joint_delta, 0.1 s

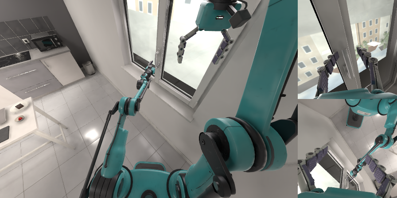R joints -4 15 33 0 90 4, 404 -153 1778, 0 0 -100, 0 100 0, 116. L joints -8 73 111 106 13 -106, 1012 -9 1419, 93 -35 6, 35 94 0, 68. Torso joints 472. Camera 56 6 1975, 64 3 -77, 5 -100 0

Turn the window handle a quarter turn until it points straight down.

R501501499500500500500 L505424587490504511503
